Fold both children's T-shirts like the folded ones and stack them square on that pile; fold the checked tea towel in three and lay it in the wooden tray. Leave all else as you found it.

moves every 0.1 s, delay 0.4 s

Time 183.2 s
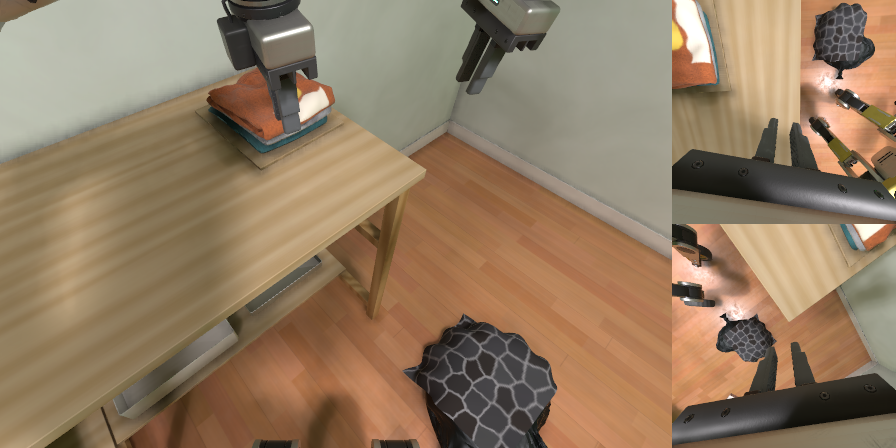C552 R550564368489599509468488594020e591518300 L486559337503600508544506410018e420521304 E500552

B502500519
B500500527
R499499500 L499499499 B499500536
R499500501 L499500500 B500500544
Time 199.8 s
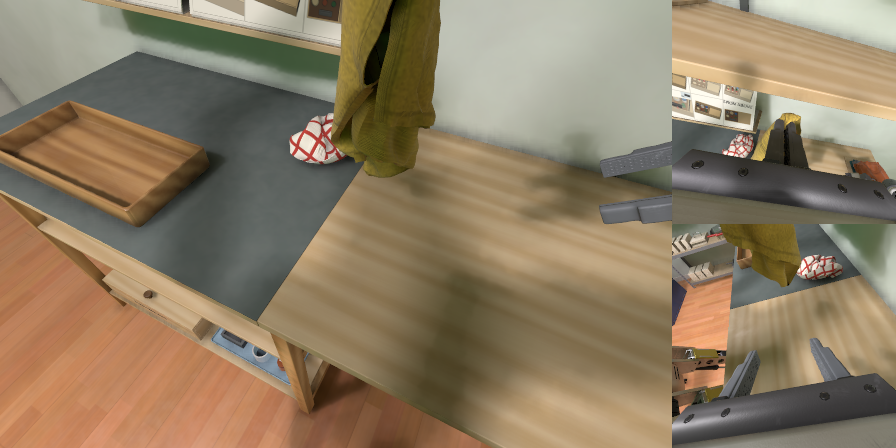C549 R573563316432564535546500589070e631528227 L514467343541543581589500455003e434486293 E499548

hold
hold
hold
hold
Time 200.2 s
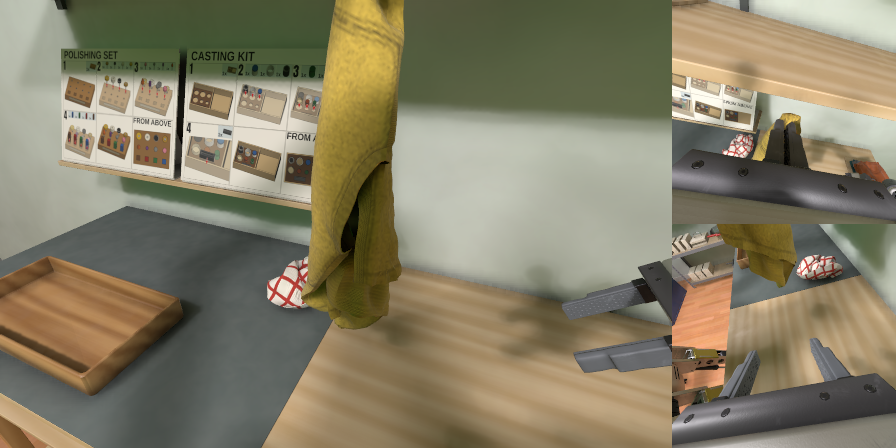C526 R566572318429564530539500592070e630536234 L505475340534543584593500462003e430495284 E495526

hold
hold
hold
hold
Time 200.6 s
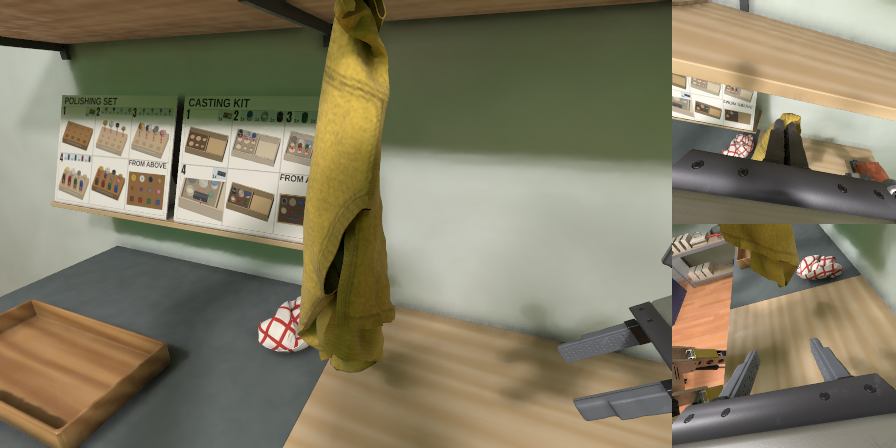C522 R565573318429564529537500593070e630537235 L504477340533543584593500463003e429496282 E494522

hold
hold
hold
hold
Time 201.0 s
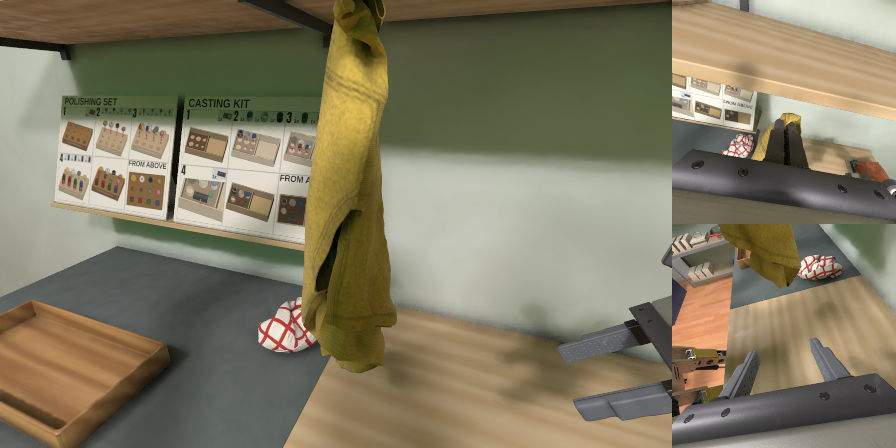C522 R565573318429564529537500593070e630537235 L504477340533543584593500463003e429496282 E494522

hold
hold
hold
hold
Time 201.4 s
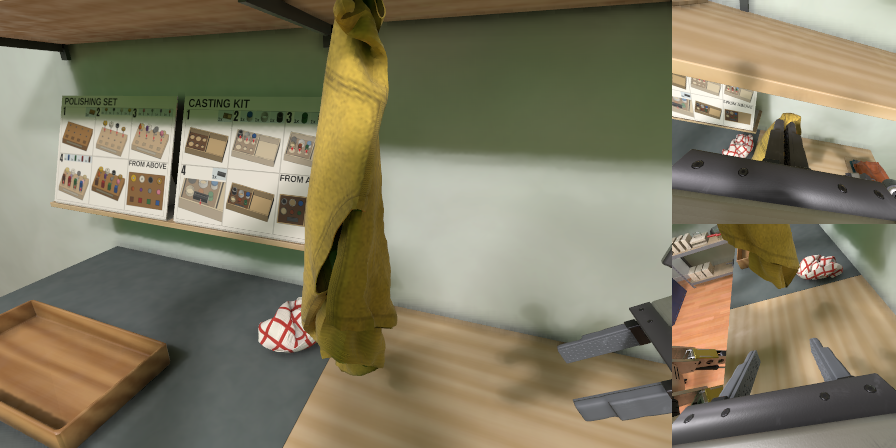C522 R565573318429564529537500593070e630537235 L504477340533543584593500463003e429496282 E494522

hold
hold
hold
R499500500 L500501499498499497500
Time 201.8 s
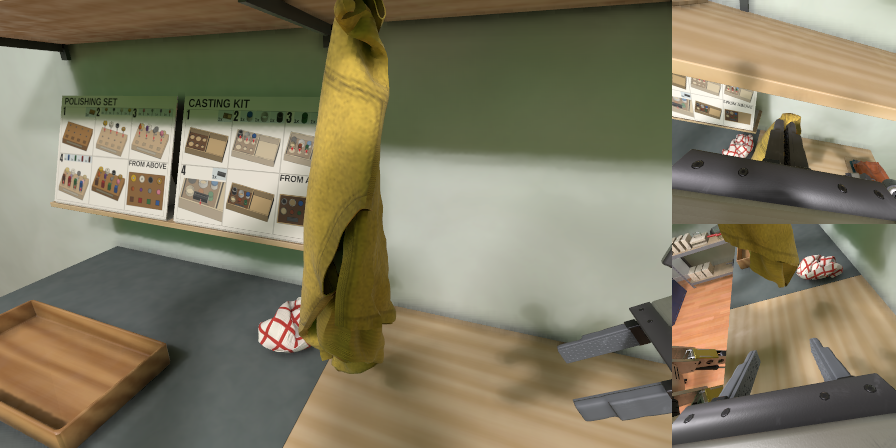C522 R565573318429564529537500593070e630537235 L504477340533543584593500463003e429496282 E494522

R497501499500500501500 L499502499496498494500
R495501499501500502500 L498503499494496491500
R494501499501501502500 L497503499492494489500
R494501499501501502500 L497503498491494488500
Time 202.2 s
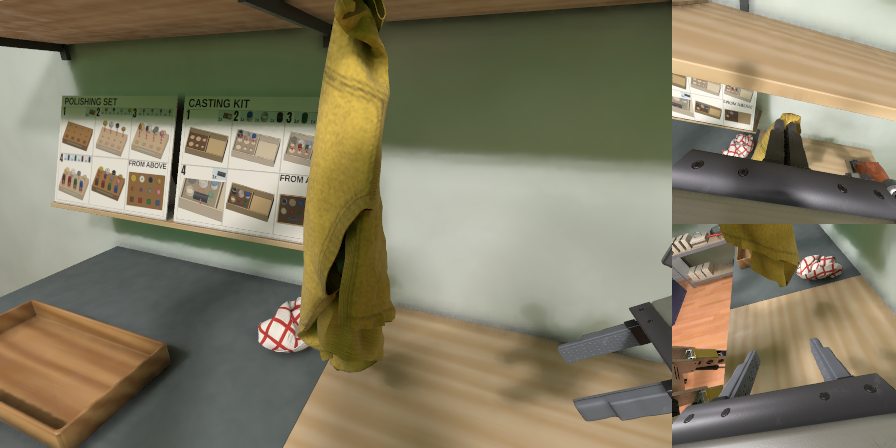C522 R565573318429564529537500593070e630537235 L504477340533543584593500464003e429496282 E494522

R494502499501501502500 L498503498491494487500
R494502499501501502500 L498503499491494487500
R493501499501501502500 L497503499492494487500
R493501499501501502500 L497503499492494487500
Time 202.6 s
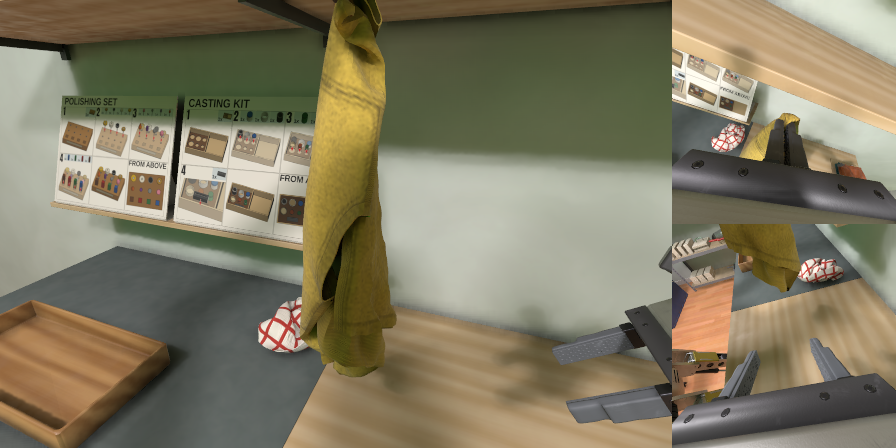C522 R563574318428562530538500593070e630537235 L503478339534547582594483471003e429497283 E494522

R493501499501501502500 L497503499491494487500
R494501499501501503500 L498503499491494488500
R494501499 L498503499491494488500
R494501499500501502500 L498503499491494488500
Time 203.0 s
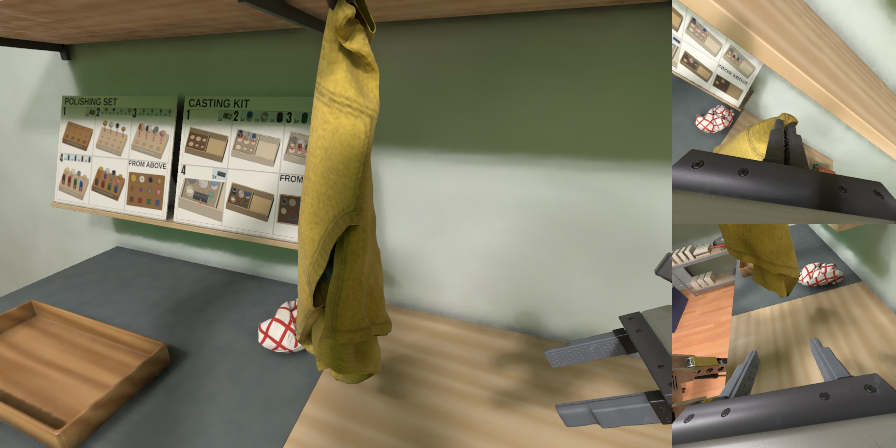C522 R560574317426560532539500592070e630537234 L502479338536550579591462483003e428498284 E494522

R493501499501501502500 L497503500491494487500
R493502499501501502500 L497503500491494487500
R494502499501501502500 L497502499492494487500
R493501499501501502500 L498502499492494488500
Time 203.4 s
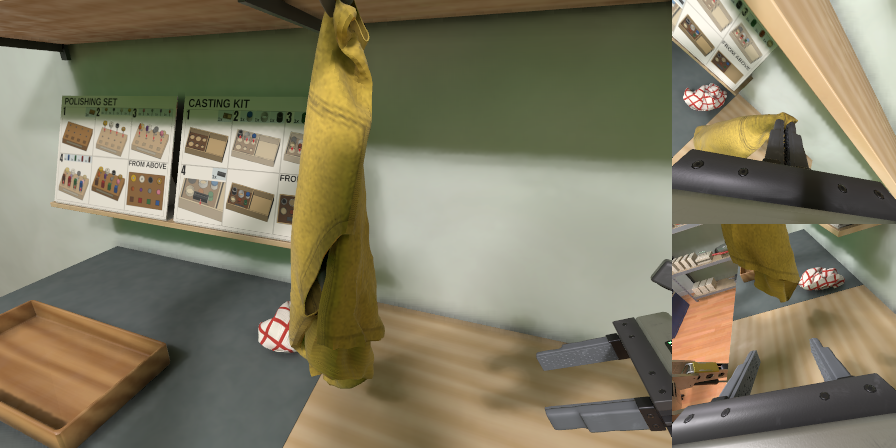C522 R558575317425557533540500592070e630537234 L501480338539553576584446495003e428500285 E494522

R493501499501501502500 L498503499491494488500
R494501500501501502500 L498503499491494488500
R493501499501501503500 L497503500491493488500
R493501499 L497503500490492489500
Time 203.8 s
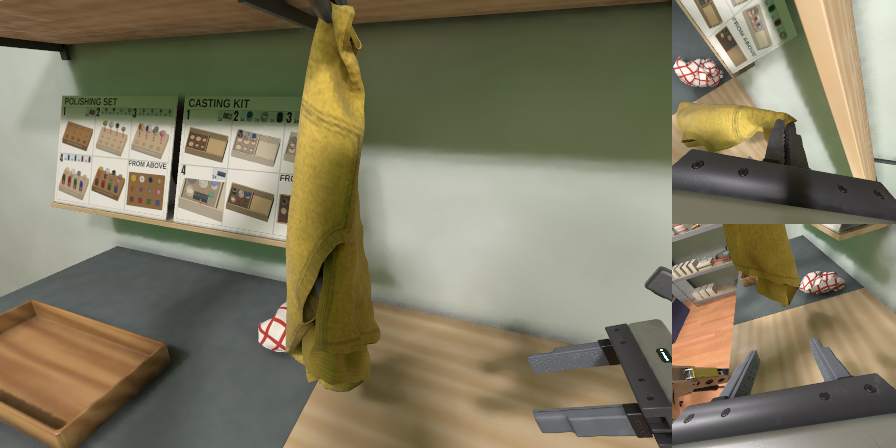C522 R555575317424554535542500591070e630537234 L500482338543555572570430512003e426502285 E494522

R493501499501501502500 L497503500489492490500
R493501500501501502500 L497503500489492491500
R493502499501501502500 L497503500489492491500
R493502499501501502500 L497502500490492490500
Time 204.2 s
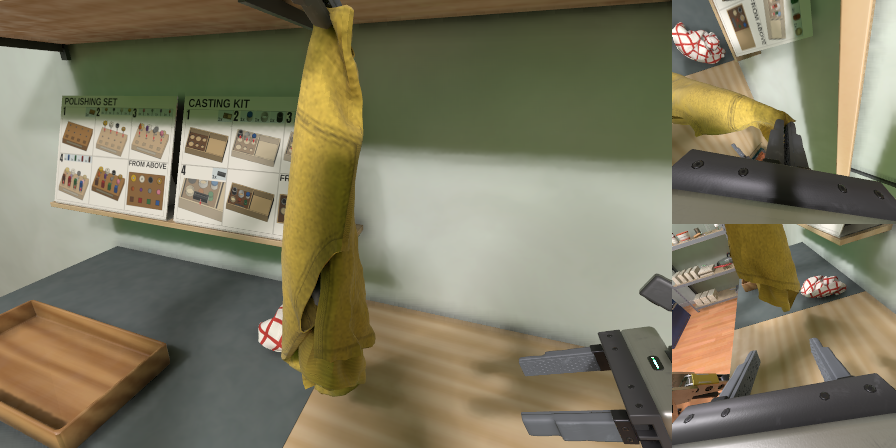C522 R551576316422551537543500590070e630537234 L499483338546557569555421528003e425504286 E494522

R493501499501501502500 L497503501490492490500
R493501500501501502500 L497503501490492490500
R493501500501501502500 L497503501489492491500
R493501499501501502500 L497502501489492491500
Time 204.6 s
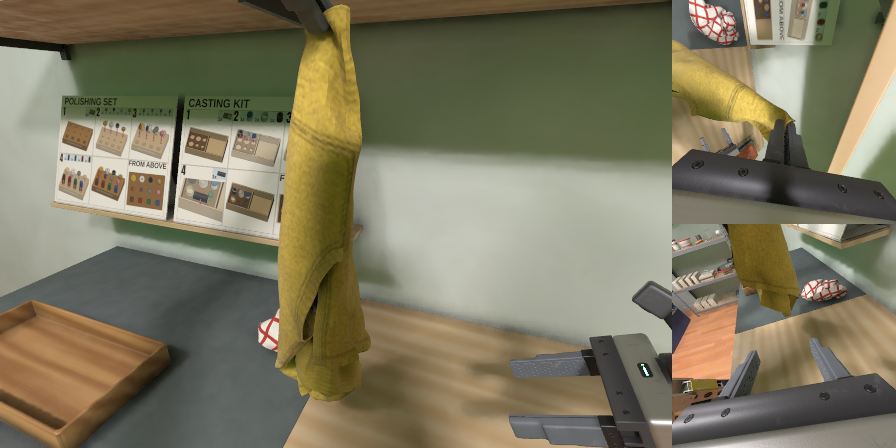C522 R548576316421548539545500590070e630537235 L497484338546561564539421547003e426504287 E494522

R493501499502501502500 L497502501490491490500
R493502499502501502500 L497503501490491490500
R493501499501501502500 L497503502489492490500
R493501499501501502500 L497503502489492490500
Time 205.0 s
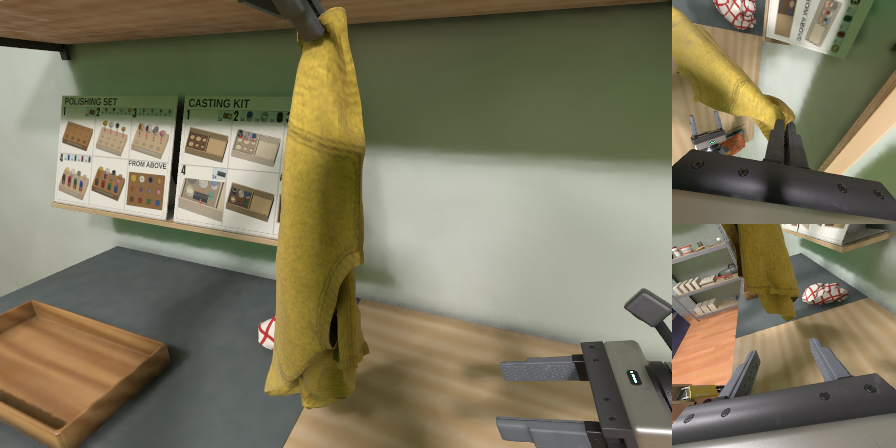C522 R545577316421545541546500589070e630538236 L496486338548564560521425563003e426505287 E494522

R493502500501501502500 L497502502490492491500
R493502500501501503500 L497502502490492491500
R493501499 L498502502490492491500
R494500499501501502500 L498502502491493492500
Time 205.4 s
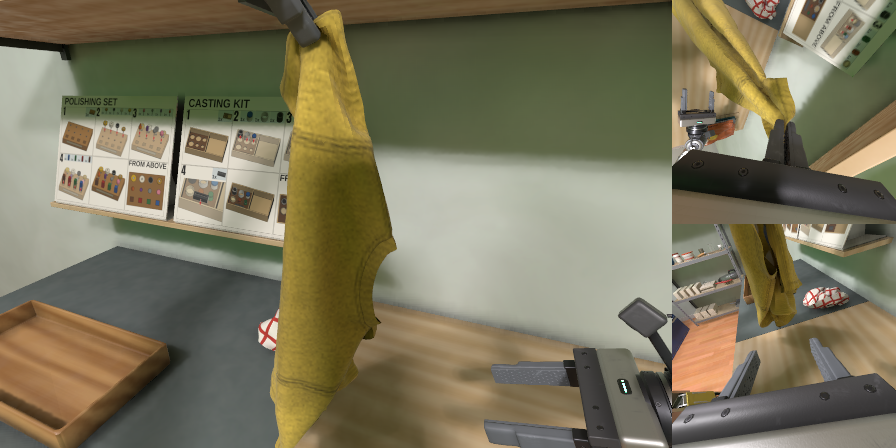C522 R542577315420542543547500588070e630538237 L495487339550566556501434576003e426506288 E494522

R495501500 L498501501493495494500
hold
R499500500 L500500501499499499500
hold
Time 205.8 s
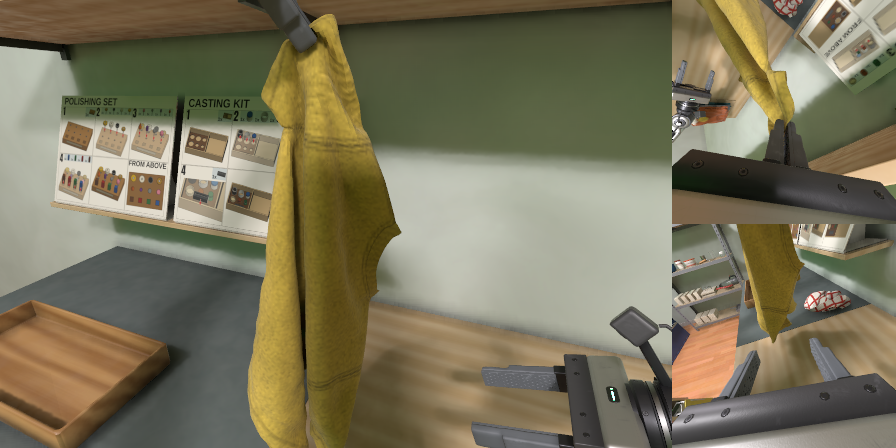C522 R539578315419538545548500588070e630538238 L494488340552567552484447583003e426507288 E494522

L500500500
hold
hold
hold
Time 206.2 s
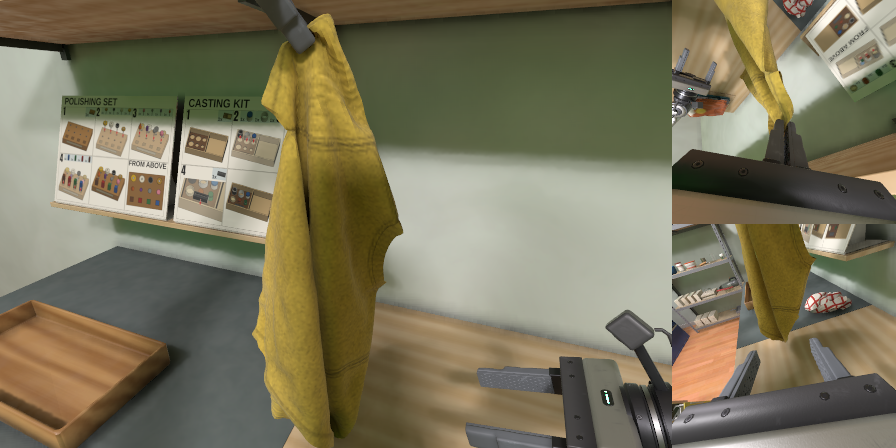C522 R538578315419538545549500587070e630538239 L493488340553567551479452585003e426508288 E494522

hold
hold
hold
hold
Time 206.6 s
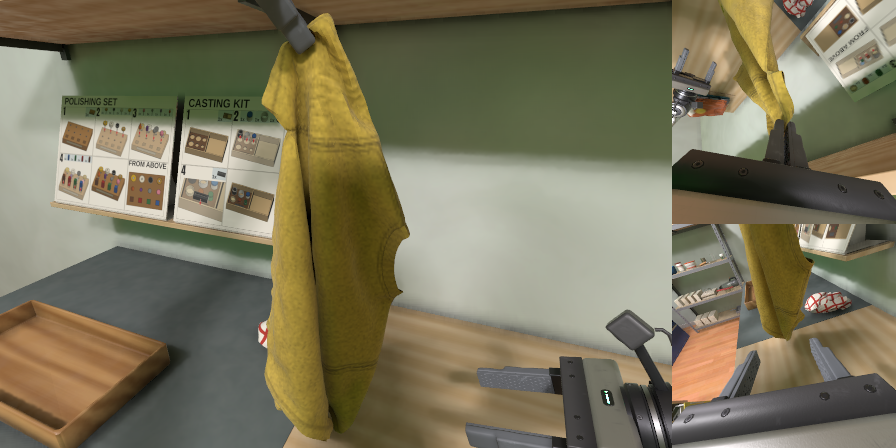C522 R538578315419538545549500587070e630538239 L493488340553567551479452585003e426508288 E494522

hold
hold
hold
hold
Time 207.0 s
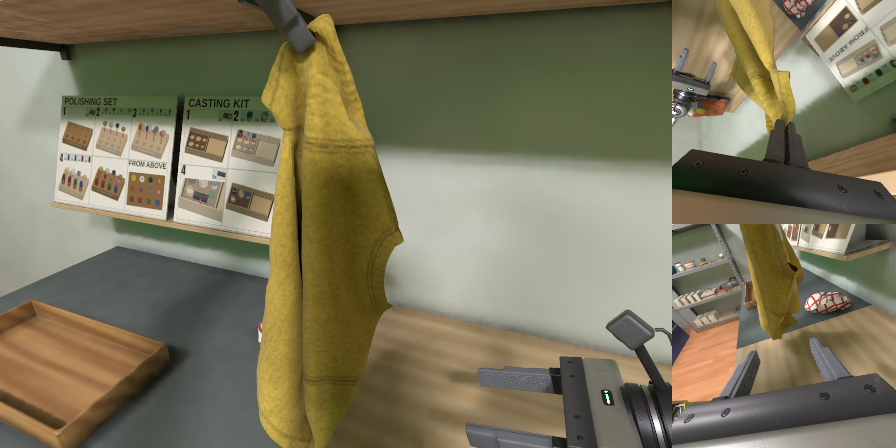C522 R538578315419538545549500587070e630538239 L493488340553567551479452585003e426508288 E494522

hold
hold
hold
hold
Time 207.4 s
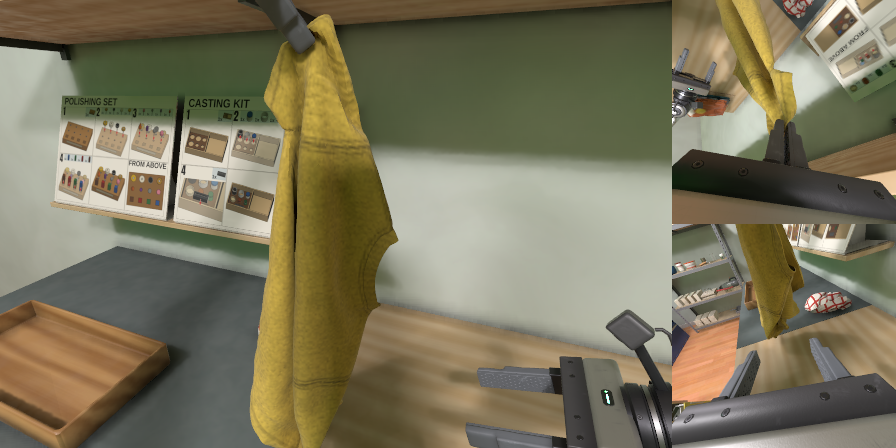C522 R538578315419538545549500587070e630538239 L493488340553567551479452585003e426508288 E494522

hold
hold
hold
hold
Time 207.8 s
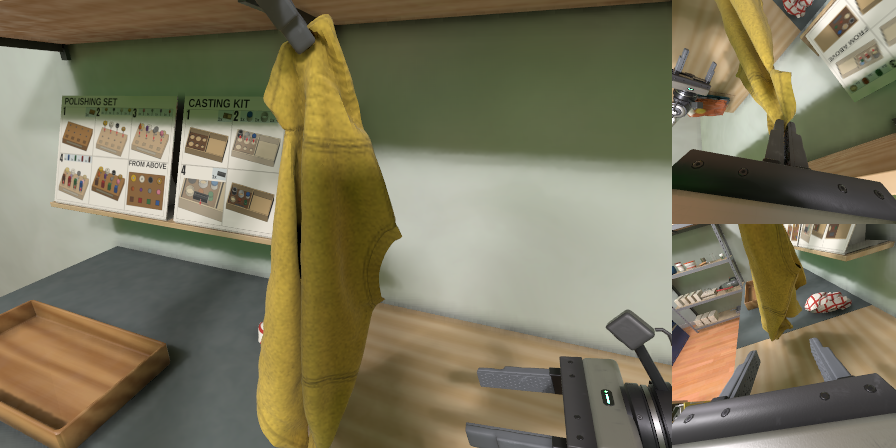C522 R538578315419538545549500587070e630538239 L493488340553567551479452585003e426508288 E494522

hold
hold
hold
hold
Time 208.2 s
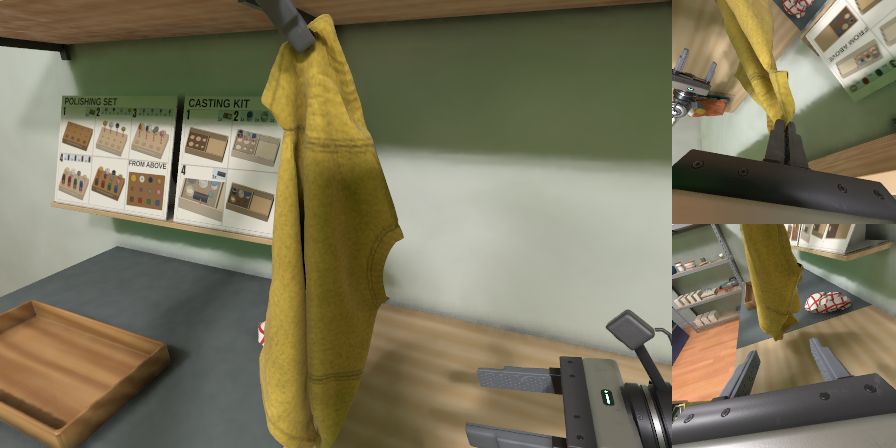C522 R538578315419538545549500587070e630538239 L493488340553567551479452585003e426508288 E494522

hold
hold
hold
hold
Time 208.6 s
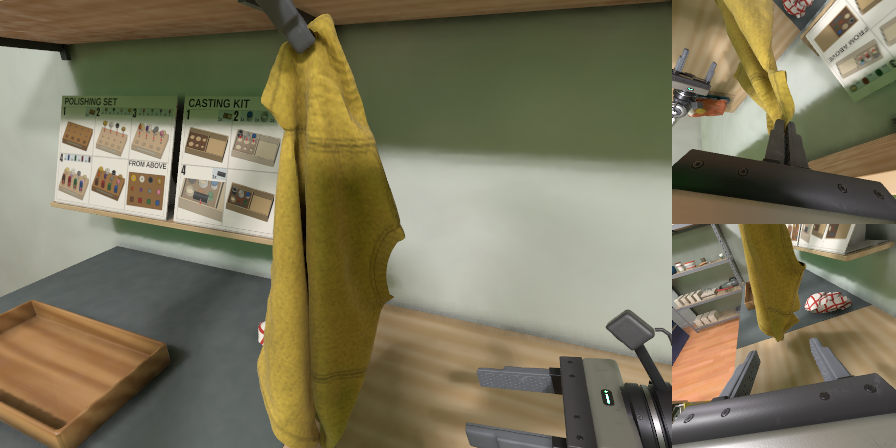C522 R538578315419538545549500587070e630538239 L493488340553567551479452585003e426508288 E494522

hold
hold
hold
hold
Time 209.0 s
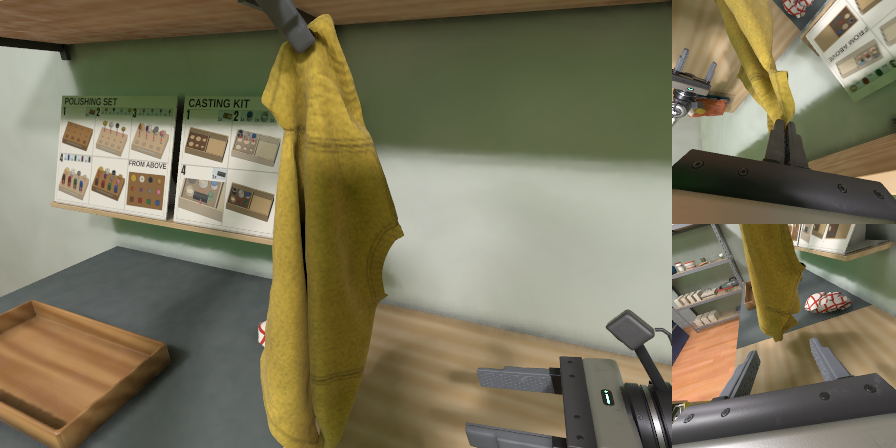C522 R538578315419538545549500587070e630538239 L493488340553567551479452585003e426508288 E494522

hold
hold
hold
hold
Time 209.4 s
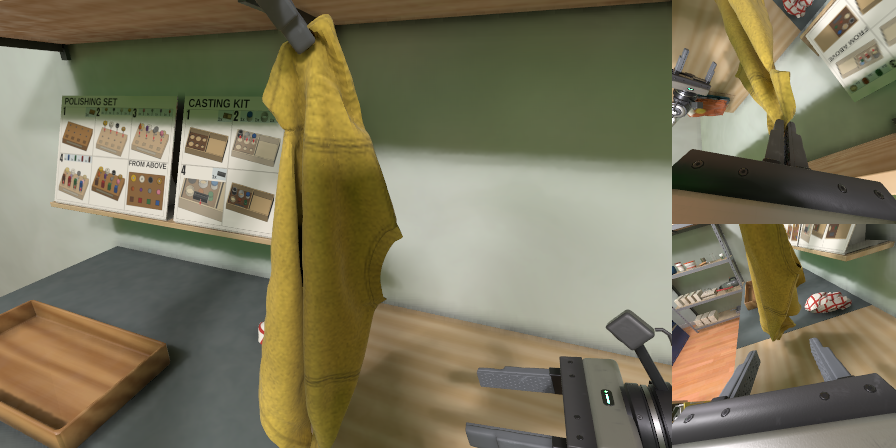C522 R538578315419538545549500587070e630538239 L493488340553567551479452585003e426508288 E494522

hold
hold
hold
hold
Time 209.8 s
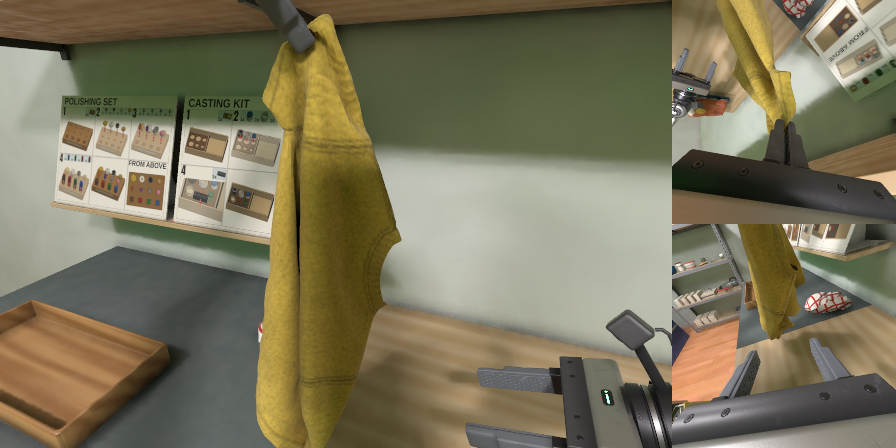C522 R538578315419538545549500587070e630538239 L493488340553567551479452585003e426508288 E494522

hold
hold
hold
hold
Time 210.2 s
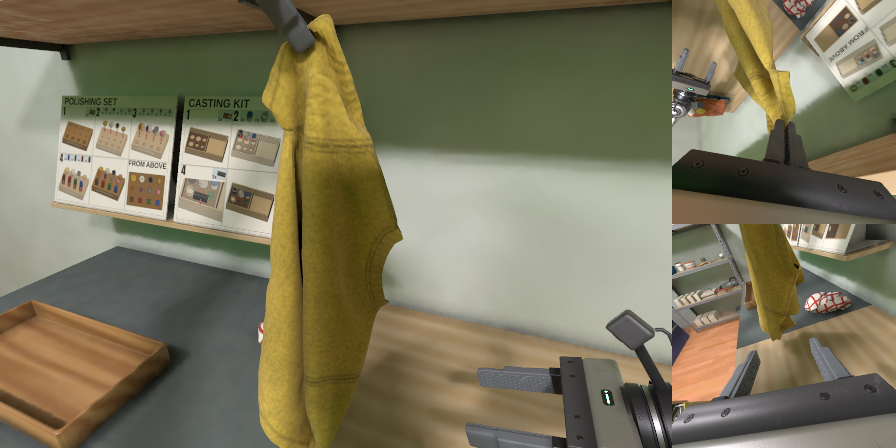C522 R538578315419538545549500587070e630538239 L493488340553567551479452585003e426508288 E494522

hold
hold
hold
hold
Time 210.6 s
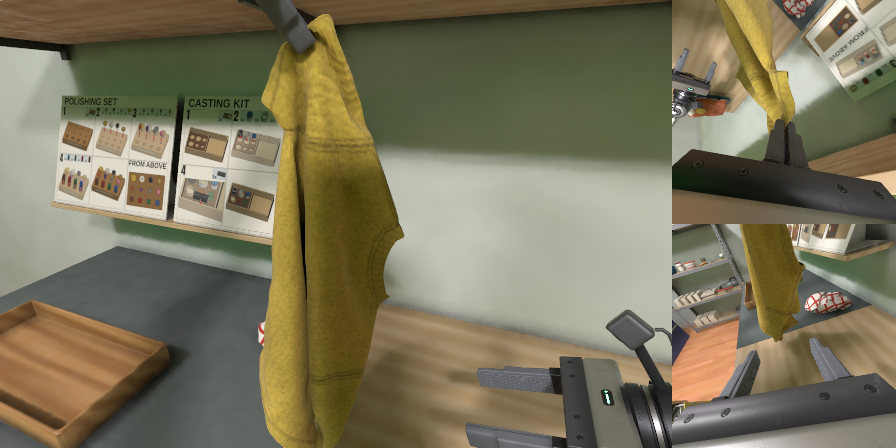C522 R538578315419538545549500587070e630538239 L493488340553567551479452585003e426508288 E494522

E500506
E500525
E500551
E500568
E500565
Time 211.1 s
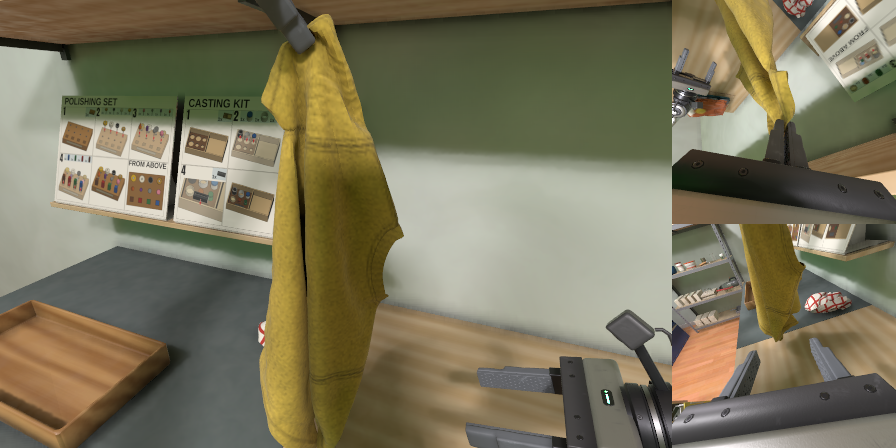C522 R538578315419538545549500587070e630538239 L493488340553567551479452585003e426508288 E494522

E500543
hold
hold
hold
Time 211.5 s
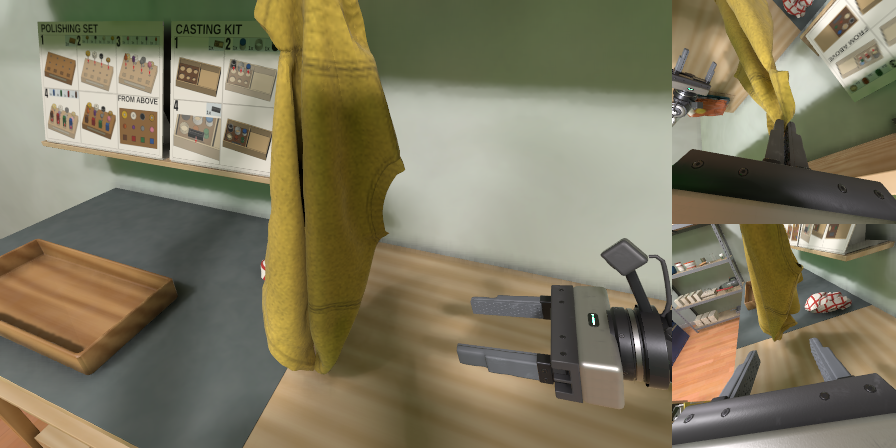C534 R538574316419538545549500587070e630534240 L493484341553567551479452585003e426503289 E494534

hold
hold
hold
R499501509500496500482
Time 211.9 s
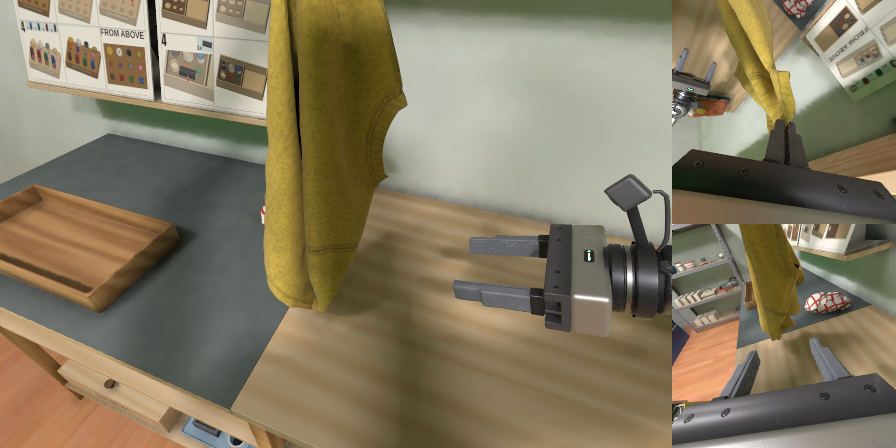C540 R538571317419538545549500587070e630531241 L493481342553567551479452585003e426501291 E494540

R497502519500492501500
R492503526500487502500
R488504529501484502500
R484505527501483502500e487503550
R481506521501483502500
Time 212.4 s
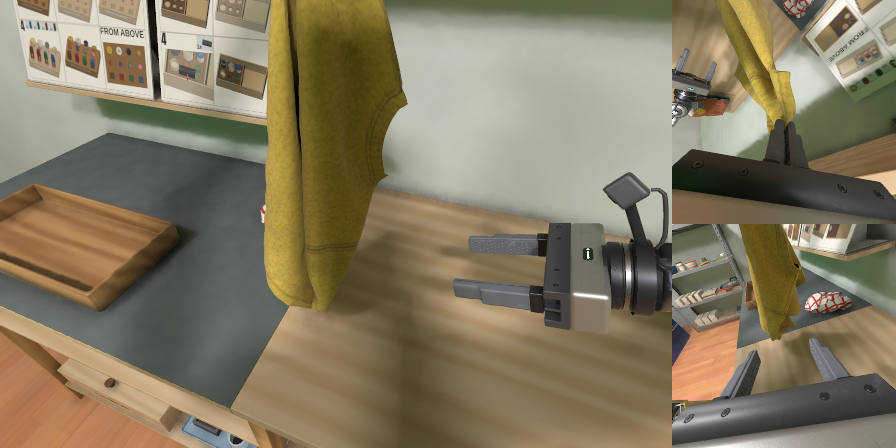C540 R538571319418538544547500588055e630532244 L493481342553567551479452585003e426501291 E494540

R479507513501483502500
R478510506500483501500
R474511501500484501500
R471512497500484502500
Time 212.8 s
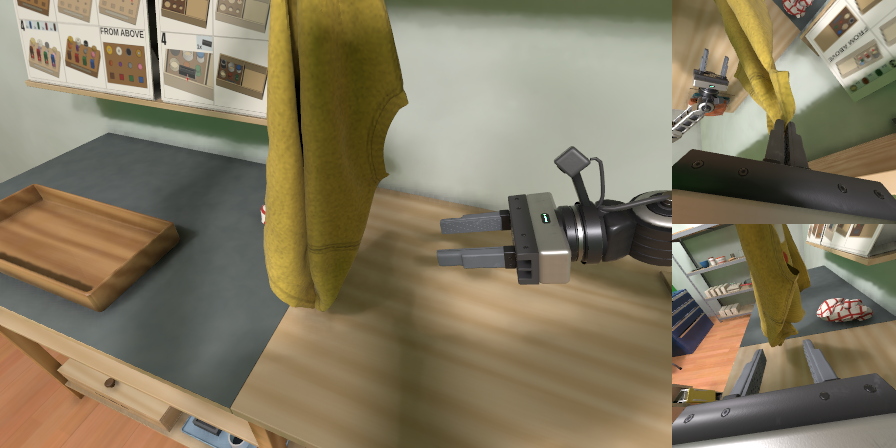C540 R533573330409535525526501596052e626534262 L493481342553567551479452585003e425501291 E494540

R473511496500486501500
R479509497501490501500e483504520
R488505497500495500500
R496502499500498500500
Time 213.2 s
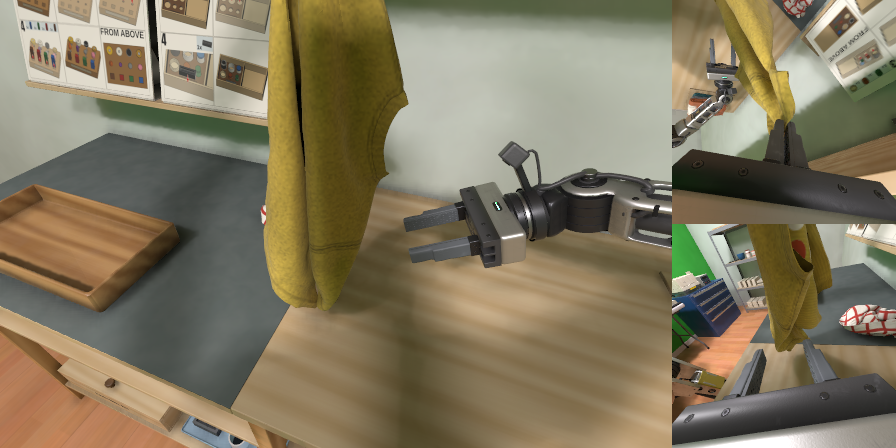C540 R523577334405532501501500600052e618538279 L493482342553567551479452585003e425501291 E494540

R500500500
hold
hold
hold
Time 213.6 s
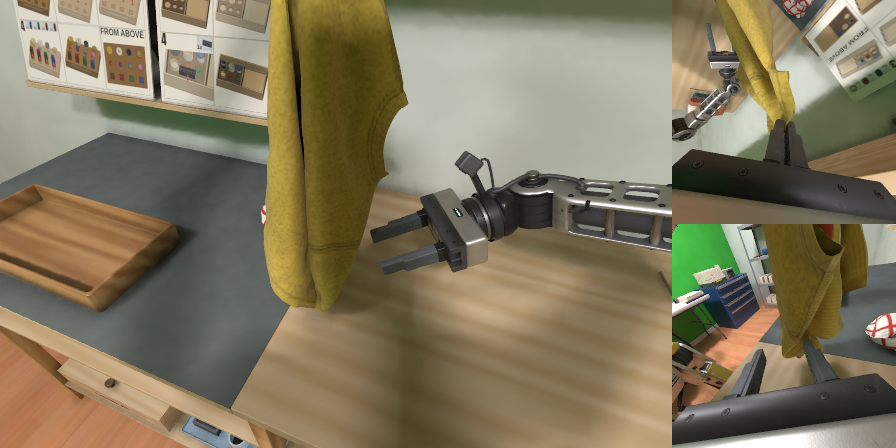C540 R514581332406531486485500599052e610540288 L493482342553567551479452585003e425501291 E494540

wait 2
R492503503500501500500
R484505505
R480506503
R480506500
